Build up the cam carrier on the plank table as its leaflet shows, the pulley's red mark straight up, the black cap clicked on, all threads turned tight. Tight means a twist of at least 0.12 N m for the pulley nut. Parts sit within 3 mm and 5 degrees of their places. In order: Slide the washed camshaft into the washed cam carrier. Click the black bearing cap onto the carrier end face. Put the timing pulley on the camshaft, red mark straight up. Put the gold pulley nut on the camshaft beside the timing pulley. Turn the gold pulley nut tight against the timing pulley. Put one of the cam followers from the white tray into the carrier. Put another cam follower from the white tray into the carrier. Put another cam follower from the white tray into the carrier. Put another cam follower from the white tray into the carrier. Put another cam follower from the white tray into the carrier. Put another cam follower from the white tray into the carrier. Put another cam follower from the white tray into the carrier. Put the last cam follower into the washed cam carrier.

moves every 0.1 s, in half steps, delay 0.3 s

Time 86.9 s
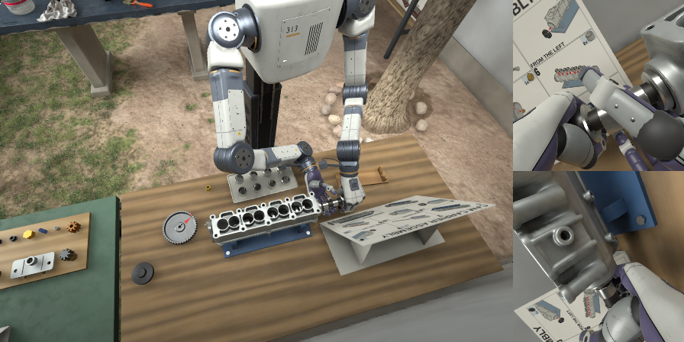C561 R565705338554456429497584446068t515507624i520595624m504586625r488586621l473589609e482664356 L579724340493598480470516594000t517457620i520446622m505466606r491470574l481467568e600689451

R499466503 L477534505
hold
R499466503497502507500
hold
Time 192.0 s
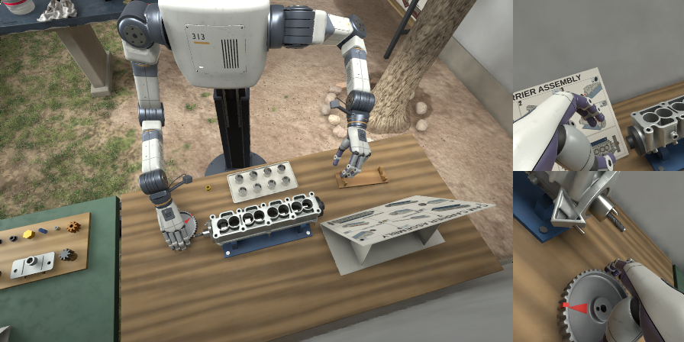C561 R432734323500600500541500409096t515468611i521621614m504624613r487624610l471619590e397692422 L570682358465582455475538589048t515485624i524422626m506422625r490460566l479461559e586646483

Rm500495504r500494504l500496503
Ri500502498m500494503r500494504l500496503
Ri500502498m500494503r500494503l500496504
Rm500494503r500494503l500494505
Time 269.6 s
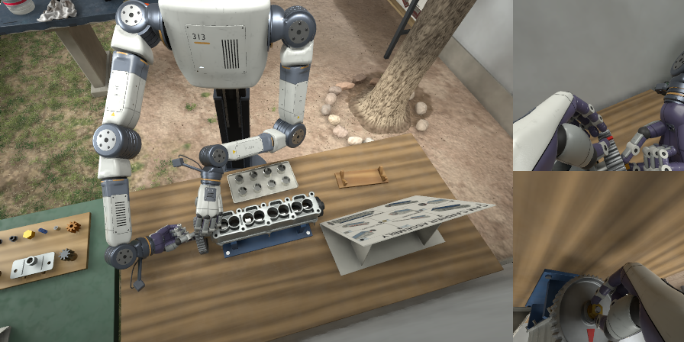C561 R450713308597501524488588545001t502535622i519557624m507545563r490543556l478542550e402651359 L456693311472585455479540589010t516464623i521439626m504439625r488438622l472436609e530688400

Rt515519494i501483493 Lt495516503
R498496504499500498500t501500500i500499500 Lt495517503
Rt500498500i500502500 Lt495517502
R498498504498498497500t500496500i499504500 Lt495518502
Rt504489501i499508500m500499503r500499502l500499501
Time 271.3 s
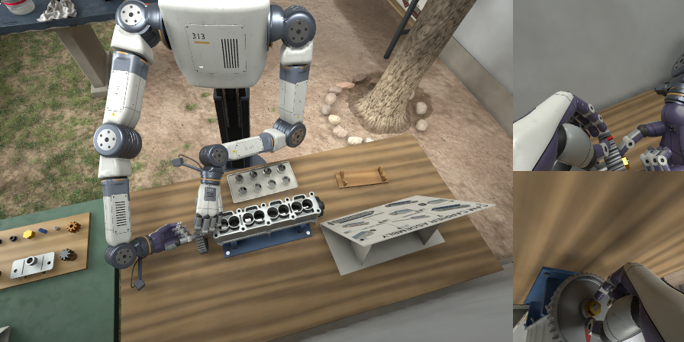C561 R450713309597499525489589545016t515525624i516569625m507543574r490541565l479539559e401651359 L456693311472585455479541589012t516466624i521439626m504439625r488438622l472436609e530688400

R484500493492500498500
R469500491481502495500
R465502489464502491500
R474502492449500486500e401504537
R484502493438500484500e403506545 Lt494517503
R489502497433500482500e412512552
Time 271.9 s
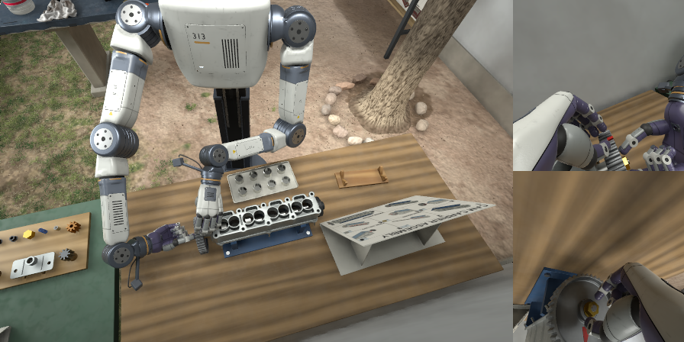C561 R447712308597500525490591540016t515525624i516569625m507543574r490540566l479539559e396651360 L456693311472585455479541589012t516467624i521439626m504439625r488438622l472436609e530688400

R491502496433502482500e429518556
R491500496430502482500e442524554
R490502495432502481500e458528554
R491502496432500481500
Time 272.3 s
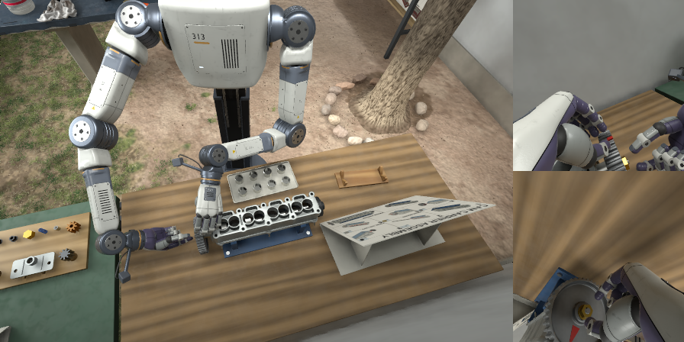C561 R443713307597500525499600504016t515525624i516569625m507543574r490540566l479539559e378653368 L456692311472585455479541589012t515466624i521439626m504439625r488438622l472436609e530688400

R491502496433500482500 Lt495518501
R491502496433502482500
R491502496436502483500
R492504495440502483500
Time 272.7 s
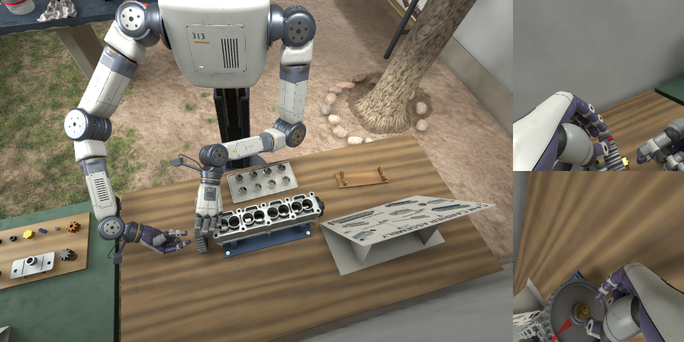C561 R442713307597499525511590459016t515525624i516569625m507543574r490540566l479539559e370658378 L456692311472585455479541589012t515466625i521439626m504439625r488438622l472436609e530688400

R495502496452500487500
R496502498466500490500
hold
hold
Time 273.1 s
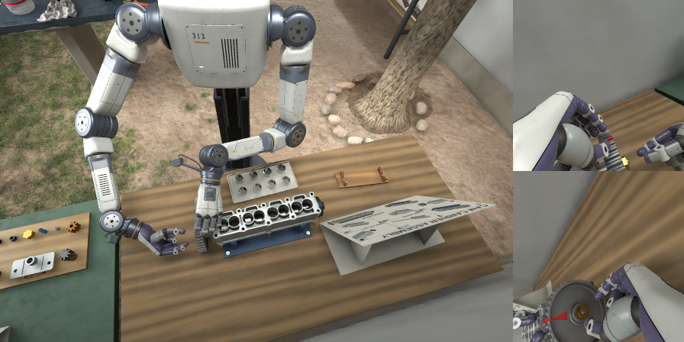C561 R440712306597500525520563425016t515525624i516569625m507543574r490540566l479539559e370666387 L456693311472585455479541589012t515467624i521439626m504439625r488438622l472436609e530688400

hold
R501502497500500500500
Lt495516503
R499502498
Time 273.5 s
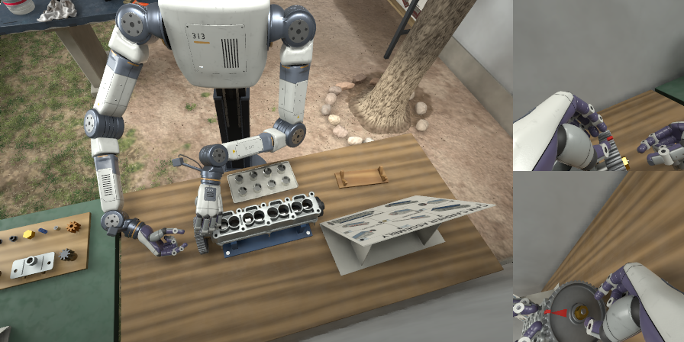C561 R439713306597500525522550416016t515525624i516569625m507543574r490540566l479539559e372669389 L456692311472585455479541589013t515467624i521439626m504439625r488438622l472436609e530688400

L500514500
L502506499t495515502
L502498499
L500492500
L500492500
Lt498506500
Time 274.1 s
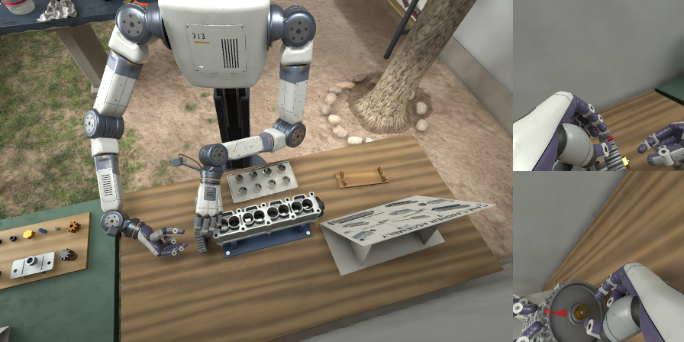C561 R439713306597500525522550416016t515525624i516569625m507543574r490540566l479539559e372670389 L456692311472585455479540589015t515469625i521439626m504439625r488438622l472436609e530688399

Lt503492499
Lt504487498
hold
Lt502494499
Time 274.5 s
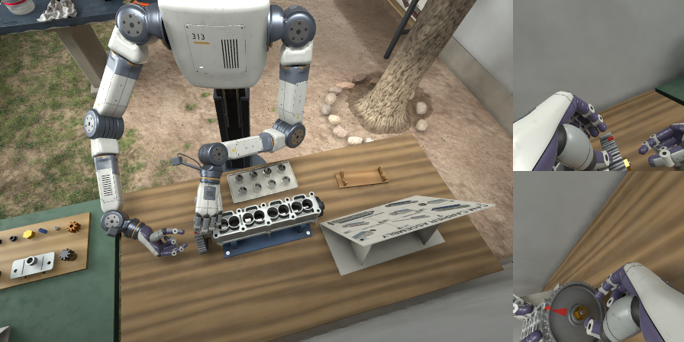C561 R439713306597500525522550416016t515525624i516569625m507543574r490540566l479539559e372670389 L456691311473585456479540589027t511481626i521439626m504439625r488438622l472436609e529688399

hold
L501506494
L504510488t500499500
L503514486
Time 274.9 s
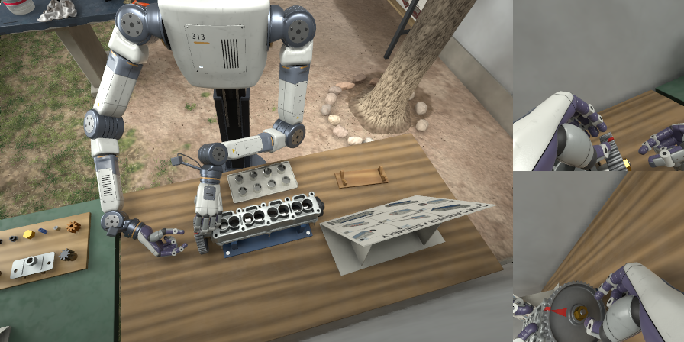C561 R439713306597500525522550416016t515525624i516569625m507543574r490540566l479539559e372670389 L456691311473585455479540589014t515468625i521439626m504439625r488438622l472436609e529688399

L502512492
L501512497
L502514499
Lt499503501
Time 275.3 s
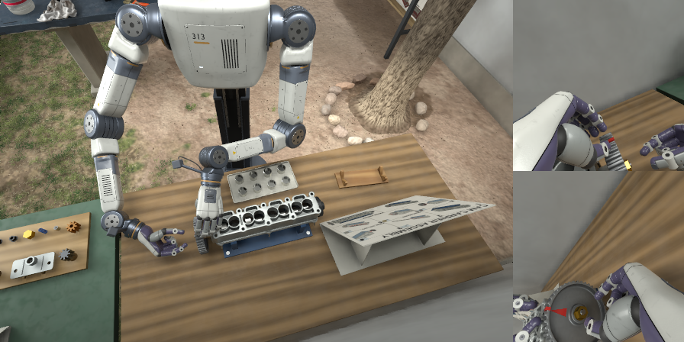C561 R439713306597500525522550416016t515525624i516569625m507543574r490540566l479539559e372670389 L457692309473585455479540589012t515466624i521439626m504439625r488438622l472436609e530688399

L499512498t499505501
L498512501t499507501e503500498
L498510504t498508502
L499508506t498510502
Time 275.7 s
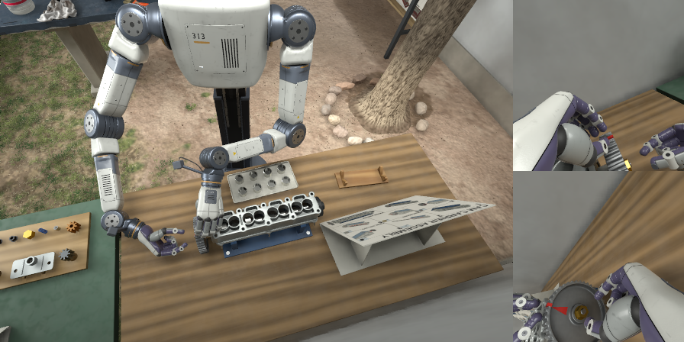C561 R439713306597500525522550416016t515525624i516569625m507543574r490540566l479539559e372670389 L457693309472585455479540589008t516462623i521439626m504439625r488438622l472436609e530688399

L498508508t498511503
L498510508t498511503
L496510509t498511503
L498512508t498512502
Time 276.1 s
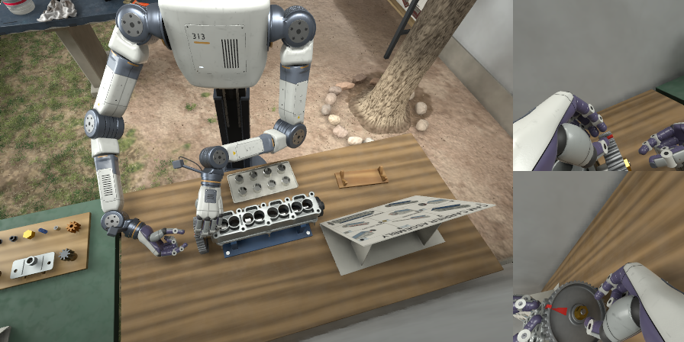C561 R439713306597500525522550416016t515525624i516569625m507543574r490540566l479539559e372670389 L456693310472585455479540589009t516463623i521439626m504439625r488438622l472436609e530688399

L496512509
L496512509t498512502
L497512511t498513503
L498512508t498513503
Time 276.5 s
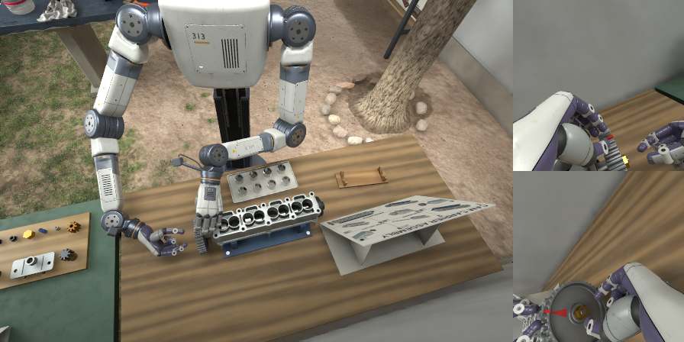C561 R439713306597500525522550416016t515525624i516569625m507543574r490540566l479539559e372670389 L456693311473585455479540589010t516464624i521439626m504439625r488438622l472436609e530688400

Lt497513502
Lt497514502
Lt496514502
hold
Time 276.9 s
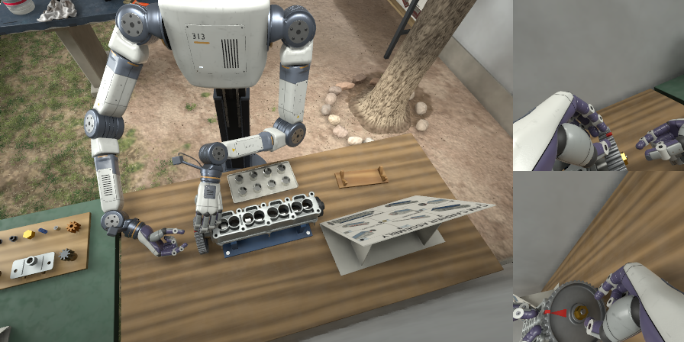C561 R439713306597500525522550416016t515525624i516569625m507543574r490540566l479539559e372670389 L456693313472585455479540589011t516465624i521439626m504439625r488438622l472436609e530689401

L499512503t496514502
L499514506
L498514508t496514502
L498516508
L498516508t495514502
L499516506
R501502497 L497516507t495511501
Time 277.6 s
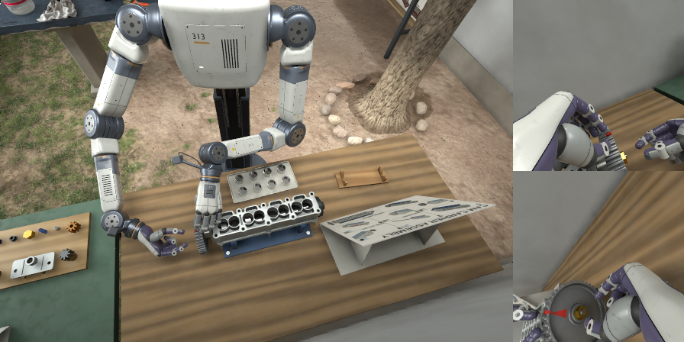C561 R439713306597500525522550416016t515525624i516569625m507543574r490540566l479539559e372670389 L455693313472585455479540589013t516467624i521439626m504439625r488438622l472436609e530689401

L498516508t495511501
L498516508
hold
hold
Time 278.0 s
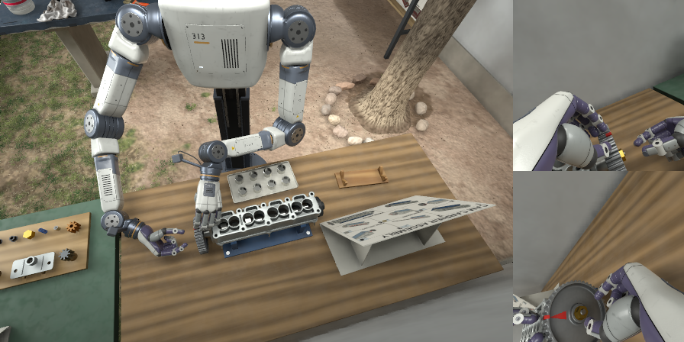C561 R439713306597500525522550416016t515525624i516569625m507543574r490540566l479539559e372670389 L455693314472585455479540589014t515468625i521439626m504439625r488438622l472436609e530689402

hold
Lt496509501
hold
L502510499t496508501
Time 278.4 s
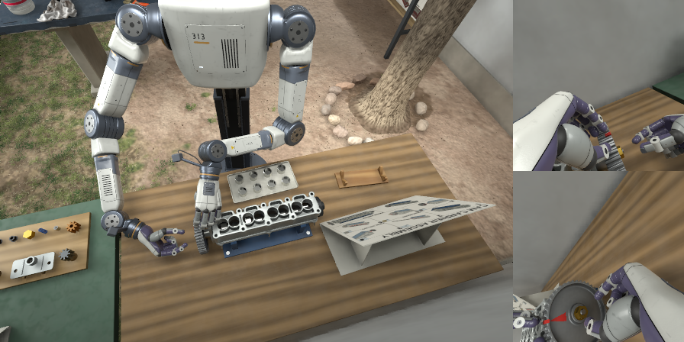C561 R439713306597500525522550416016t515525624i516569625m507543574r490540566l479539559e372670389 L455694315472585455479540589016t515470625i521439626m504439625r488438622l472436609e530689403

L502508496
L503508493t497507502
L505506492t497506501
L505508492t497504501
L504508491t497502500
L503504493t497501500
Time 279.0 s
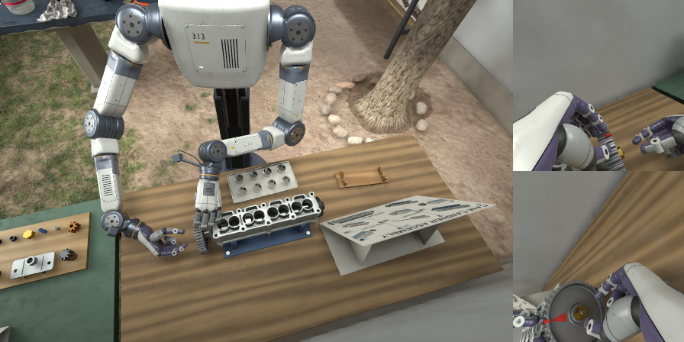C561 R439713306597500525522550416016t515525624i516569625m507543574r490540566l479539559e372670389 L455693315472585455479540589017t514471625i521439626m504439625r488438622l472436609e529689402

L504502495t497499500
L502500496t497498500
L502496499t497497499
L500492500t498497499
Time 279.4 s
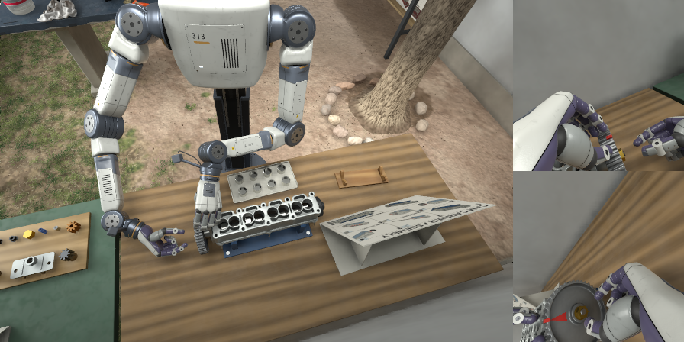C561 R439713306597500525522550416016t515525624i516569625m507543574r490540566l479539559e372670389 L455693314472585456479540589019t515473626i521439626m504439625r488438622l472436609e529689402

L501486502t499497499
Lt502497500
Lt502498500
Lt502499500
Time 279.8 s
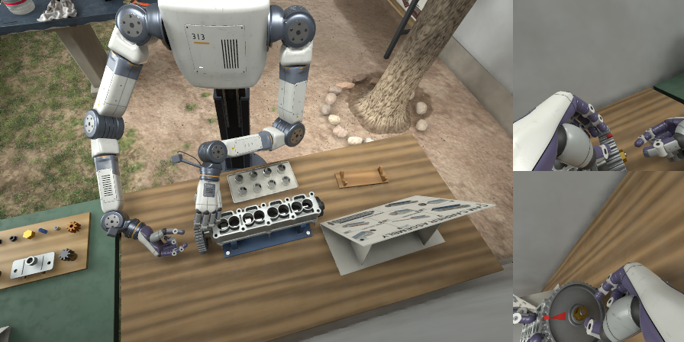C561 R439713306597500525522550416016t515525624i516569625m507543574r490540566l479539559e372670389 L455692314473585456479540589016t512470625i521439626m504439625r488438622l472436609e529689401

hold
L500500500
R499492503495498503500 L500490500
R496480509487492510500 L498474501e499494487
R493462516478484518500 L506456506503502501500e503492482
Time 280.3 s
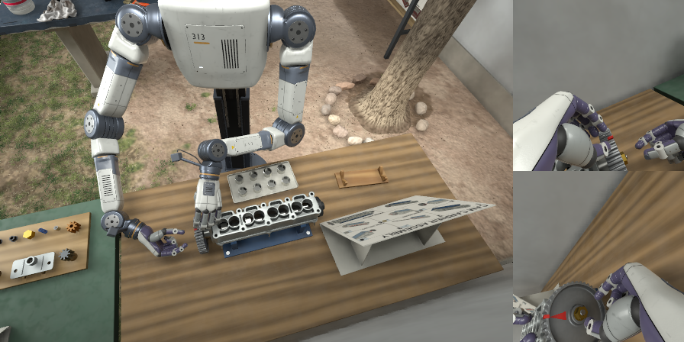C561 R439713306597500525522550416016t515525624i516569625m507543574r490540566l479539559e372670389 L455691314473585455479540589013t515467625i521439626m504439625r488438622l472436609e529689401

R490448522469478526500e447458505 L518444515507506503500e513492483
R491440527464476529500e441450503 L537448526513512506500e546488479
R490436530462474530500 L558462542519518507500e594478473
R493436530462474530500 L575478553524522509500e617474484
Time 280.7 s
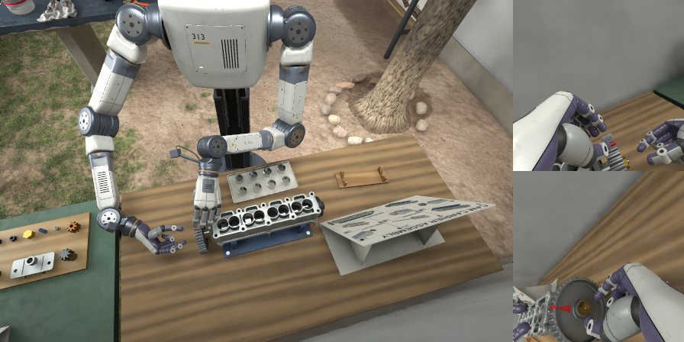C561 R439708308594510531524544413016t515525624i516569625m507543574r490540566l479539559e369667390 L456685315472586457479539590013t515467625i521439626m504439625r488438622l472436609e529688399

R494436529462474530500 L582484558525524510500e614478505
R493436530462472530500 L580486559528526511500e604480521
R490436530463472532500 L578486558528526511500e599476528
R491436531463472532500 L574486556527526509500
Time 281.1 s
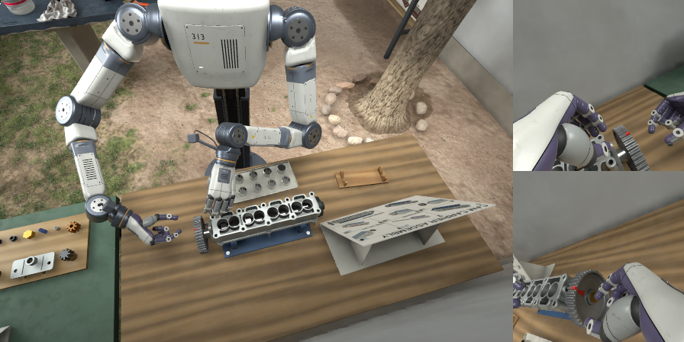C561 R436697314583538540532527409016t515525624i516569625m507543574r490540566l479539559e358658391 L467678323463588471489527596013t515467625i521439626m504439625r488438622l472436609e543685395

R493436530462474530500 L572486552525524510500
R494438532462474530500 L563490546521520508500
R494440532462474530500 L547492535516514507500
R494448529469476526500 L527494521509510504500
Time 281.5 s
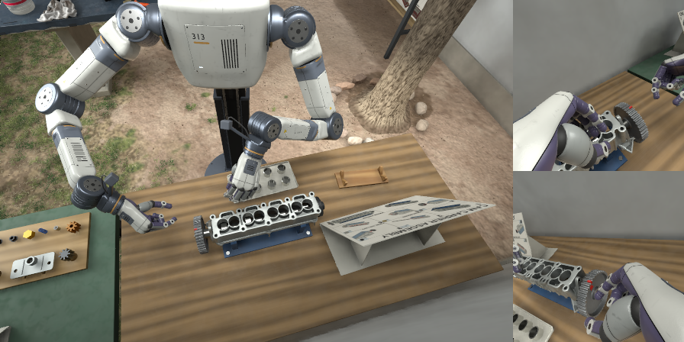C561 R434686320565564541544512411016t515525624i516569625m507543574r490540566l479539559e350647392 L481675335454589493504510599013t515467625i521439626m504439625r488438622l472436609e562680400

R495460522477482519500
R496476512486488511500
R499490506
R500498500498498501500
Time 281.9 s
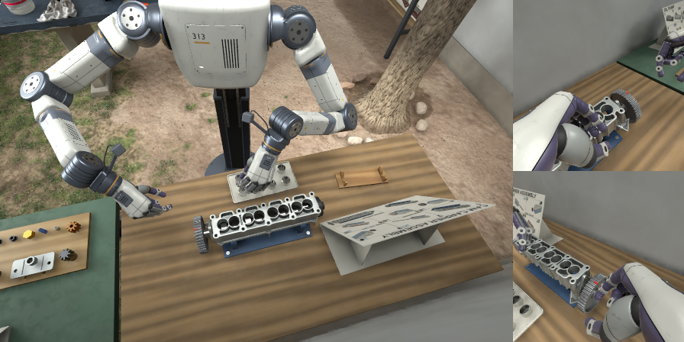C561 R432676326545583532557501418016t515525624i516569625m507543574r490540566l479539559e345639393 L489674342451587506513501599013t515467625i521439626m504439625r488438622l472436609e574675405

R500500500
hold
hold
hold
R500500500
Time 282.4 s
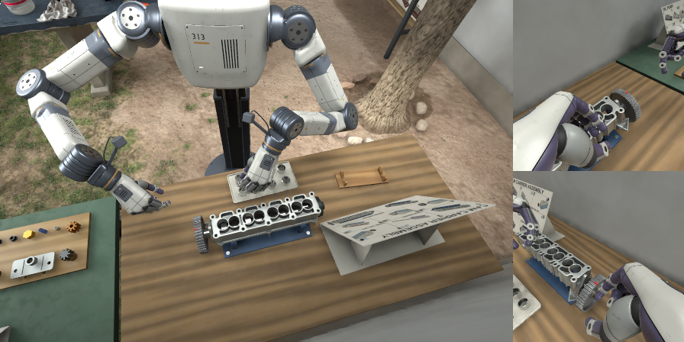C561 R432674327541586530560500420016t515525624i516569625m507543574r490540566l479539559e344637394 L489674342451587506513500599013t515467625i521439626m504439625r488438622l472436609e575675405

R499498503
hold
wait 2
B500500501
B500501510
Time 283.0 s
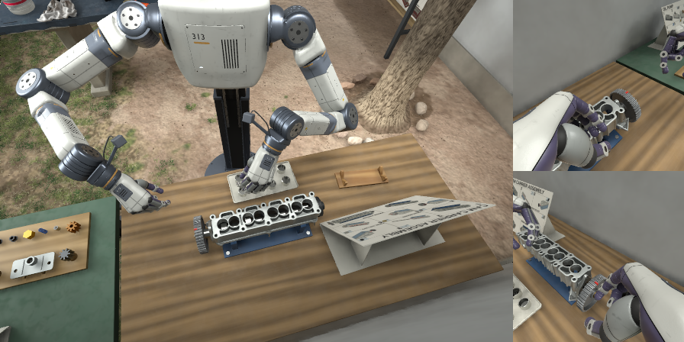C561 R432674327541586530560500420016t515525624i516569625m507543574r490540566l479539559e343636394 L489674342451587506513500599013t515467625i521439626m504439625r488438622l472436609e575675405

B499504526
B498507544
B498509557
B498510565
B499510566
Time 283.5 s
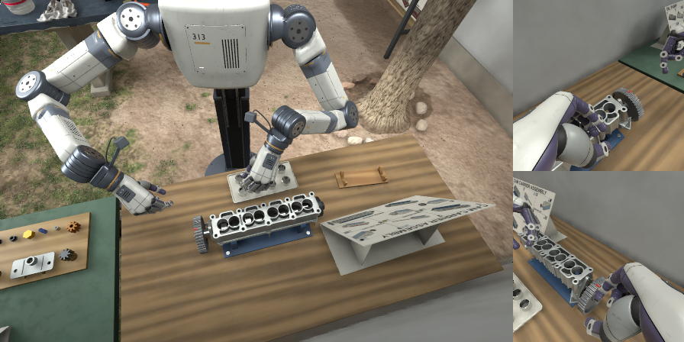C561 R435674326540586531562499421016t515525624i516569625m507543574r490540566l479539559e346636390 L492674342451587505510500599013t515467625i521439626m504439625r488438622l472436609e577675408

B499510563
B499508551
B500505535
B501502516
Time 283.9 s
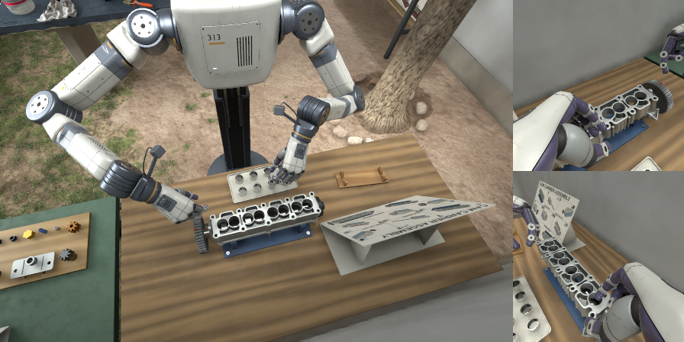C561 R463674323534586538575500434016t515525624i516569625m507543574r490540566l479539559e362636370 L516674349450587496492500600013t515467625i521439626m504439625r488438622l472436609e586675429

hold
hold
R497500499
hold
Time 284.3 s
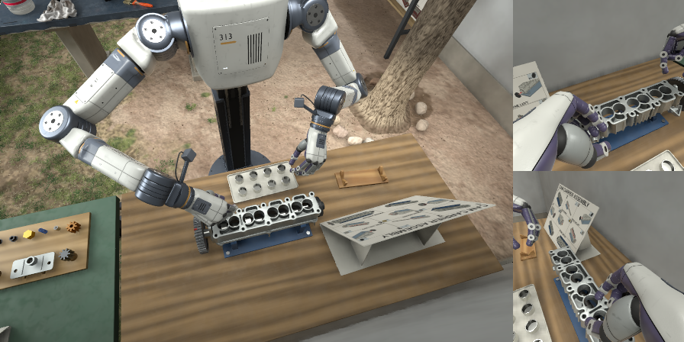C561 R479674323529586541582500442016t515525624i516569625m507543574r490540566l479539559e374636359 L530674355451587490481500598013t515467625i521439626m504439625r488438622l472436609e590675441

hold
hold
hold
hold
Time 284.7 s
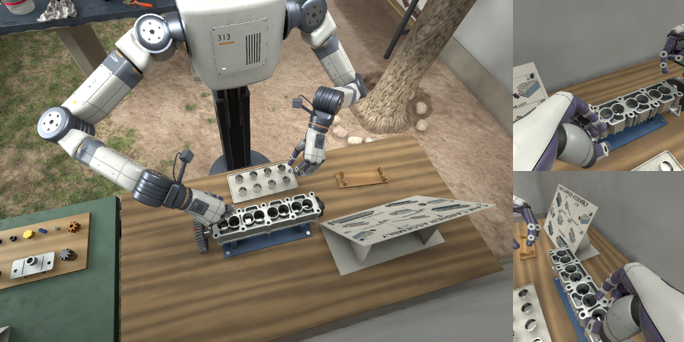C561 R478674323530586541582500442016t515525624i516569625m507543574r490540566l479539559e374636359 L528674354451587491482500598013t515467625i521439626m504439625r488438622l472436609e590675441

hold
hold
hold
Lt500504500i500494501m500503498
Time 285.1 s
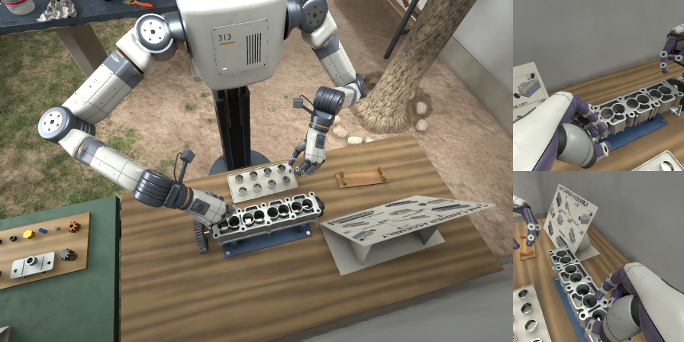C561 R478674322529586541582500442016t515525624i516569625m507543574r490540566l479539559e374636359 L529674354451587491482500598013t515467625i521439626m504439625r488438622l472436609e590675441

Lt500516502i499480503m501513487r501508495l502504498
Lt500532501i496466501m501518469r502522475l506518488
Lt501536499i495464497m502514458r502522457l508526470
Lt501529496i496476495m501505467r501510455l505518459
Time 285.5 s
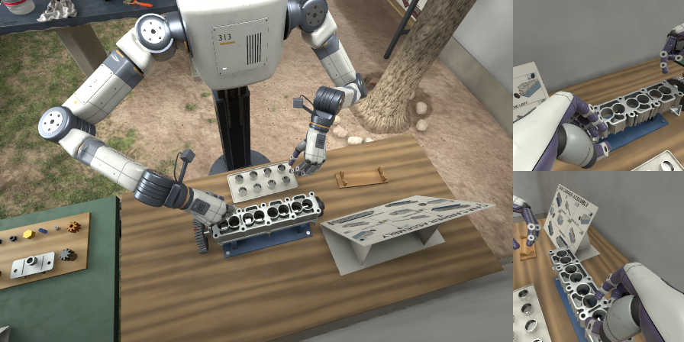C561 R479674323529586541582500442016t515525624i516569625m507543574r490540566l479539559e374636359 L529674354451587491482500598014t515468625i521438626m504440625r488438622l472436609e590675441

Lm501500483r500500474l501505468
Lr500498488l499498484
Lm500499496r500499496l500500495
Lr500500498l500500498
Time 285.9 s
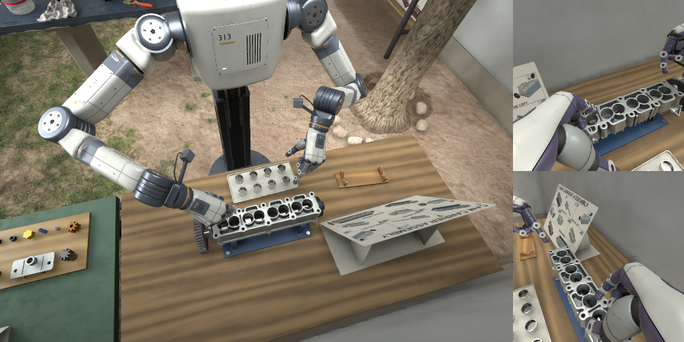C561 R478674323529586541582500442016t515525624i516569625m507543574r490540566l479539559e374636359 L529674354451587491482500598063t515506625i516398625m506458582r490462579l480463579e590675441

Lr500500499l500500498
hold
R501504506t500490500i499509500 L500506504500502500500t499484501i499510500l501500498
R507514519500504500500 L499522517500504500500t499482501i499511500
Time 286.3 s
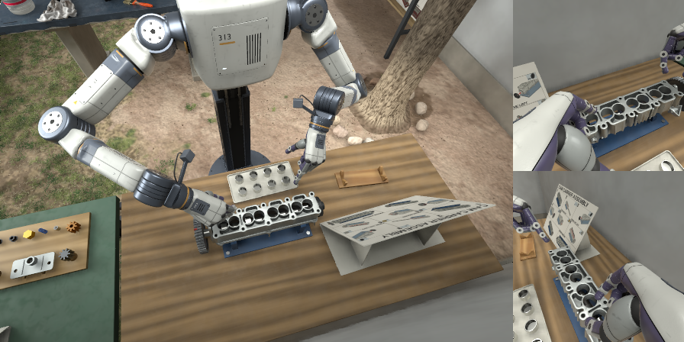C561 R478674323529586541582500442016t515525624i516569625m507543574r490540566l479539559e374636359 L529674354451587491482500598069t515512623i516399625m506457574r490460567l478461562e590675441

R513530541500506500500 L498542532500508500500t500485501i500510500
R520544560500510500500i500502500 L497564549500514500500t500486500i500510499l500500499
R525554576500512500500 L499578559500516500500t500492500i500512500
R528560584500512500500 L499586567500518500500t500493500i500510500
R529562585500512500500 L499588567501518502500t500496500
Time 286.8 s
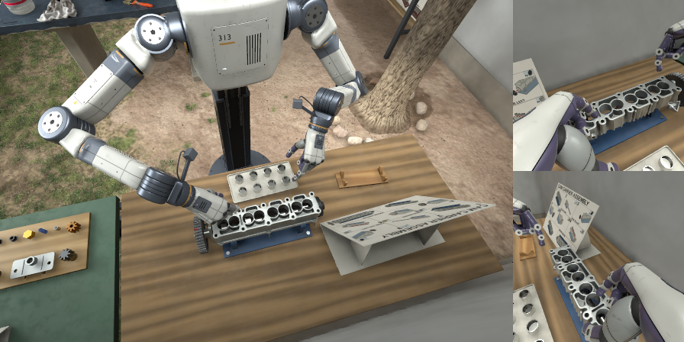C561 R480676326530586540580500440029t515516624i515577625m507544574r490540566l479539559e373637360 L529678357451587492484500599047t515495624i515410625m506457574r490460566l479461560e591675446

R529564585500512500500 L497590568501520502500t501492500i501507500r500500499
R529564585500514500500 L498588565501518502500t500499500i500501500
R528562584500514500500 L498582562500516500500t501493499i501509499
R528562584500514500500 L499570552500514500500t500502500i500498500
